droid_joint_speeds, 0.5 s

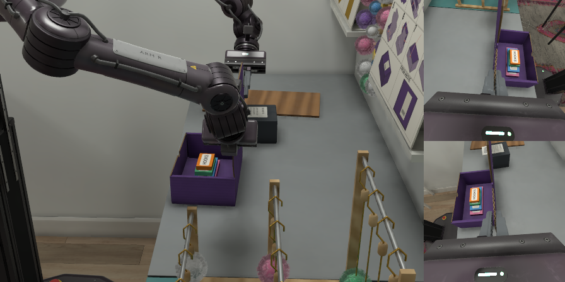R joints 57 39 -80 62 -52 31 20, 546 -123 187, 0 77 -64, 100 -1 -1, 6. L joints 73 42 -112 62 -29 48 35, 551 182 187, -1 -76 -64, -100 1 1, 2. Torso joints 906. Base. Camera 634 -1277 767, -10 89 -44, 99 11 -2

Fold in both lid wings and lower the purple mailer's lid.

[0.00, 0.01, 0.00, 0.01, 0.00, 0.00, 0.00, 1.00, 0.00, 0.03, 0.00, 0.04, 0.00, -0.02, 0.00, 1.00, 0.000, 0.000, 0.000, 0.000]
